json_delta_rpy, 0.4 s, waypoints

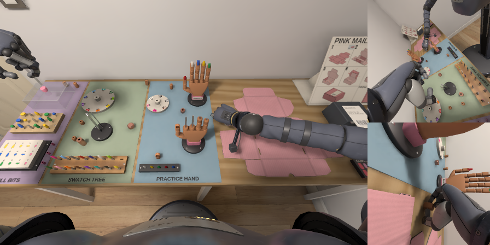R 534 -183 6, 50 -29 -82, 50 86 0, 8, tips 18 29 107, 18 62 107, 7 43 74, -10 41 65, -21 39 60. L 440 409 323, 0 0 -100, -9 100 0, 14, tips 17 -26 106, 17 -68 108, 7 -44 74, -10 -40 66, -21 -39 60. Base. Head 0 56. Camera 121 0 590, 56 0 -83, 0 -100 0

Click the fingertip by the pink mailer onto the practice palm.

{"right": {"position": {"x": 0.2, "y": -0.1, "z": -0.5}, "grip": 0.05, "thumb": {"thumb_x": 0.0, "thumb_y": 3.0, "thumb_z": -1.0}, "index": {"index_x": 0.0, "index_y": -2.0, "index_z": 0.0}, "middle": {"middle_x": 0.0, "middle_y": 0.3, "middle_z": -5.2}, "ring": {"ring_x": 0.0, "ring_y": 0.0, "ring_z": -4.3}, "little": {"little_x": 1.0, "little_y": 0.0, "little_z": -3.0}}, "left": {"position": {"x": 0.2, "y": 0.0, "z": -0.1}, "thumb": {"thumb_x": -0.1, "thumb_y": -0.5, "thumb_z": 0.0}, "index": {"index_x": 0.0, "index_y": 0.0, "index_z": -0.1}, "middle": {"middle_x": 0.0, "middle_y": 0.0, "middle_z": 0.1}, "ring": {"ring_x": 0.0, "ring_y": 0.0, "ring_z": -0.1}, "little": {"little_x": 0.3, "little_y": 0.1, "little_z": 0.1}}}
